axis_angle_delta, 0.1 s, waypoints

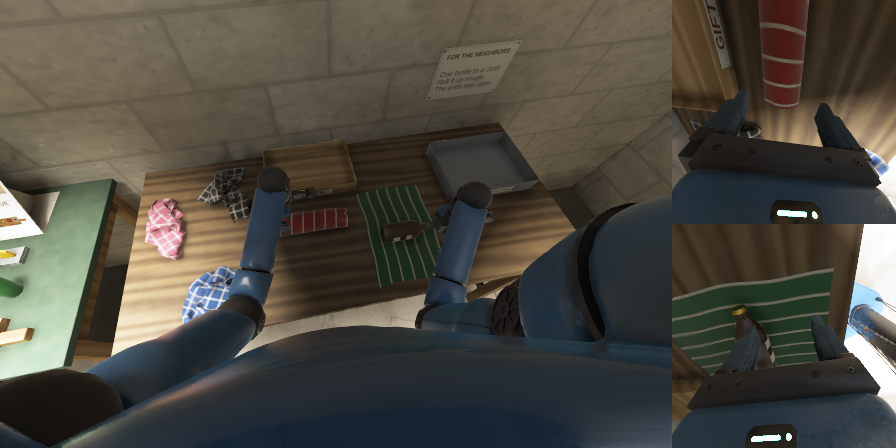R 390 -403 108, 0 5 -100, -100 0 0, 72. L 554 60 129, 17 0 -99, -97 17 -17, 94. Base. Camera 94 -12 865, 47 -9 -88, -19 -98 0

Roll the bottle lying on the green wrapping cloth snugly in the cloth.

right position: -0.3 2.0 0.0; rotation: 1.00 -0.06 -0.06 0.3
left position: 0.0 -0.1 0.0; gripper: 9.4
base: 0.3 -1.9 0.0
